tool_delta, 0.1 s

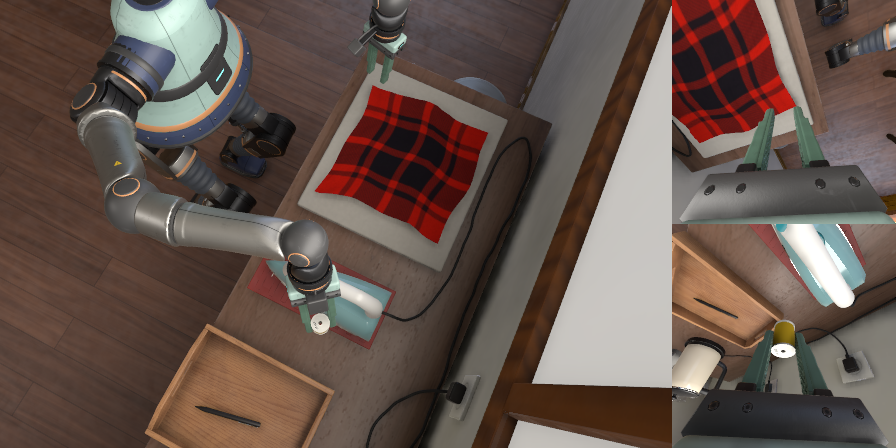R -15 935 93, 8 91 -40, 97 1 23, 31. L 106 1012 646, -2 100 -5, -74 2 67, 28. Camera 2002, 1 96 28, 100 -1 0

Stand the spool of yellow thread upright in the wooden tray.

R485462535504499507494 L493505511501501481500
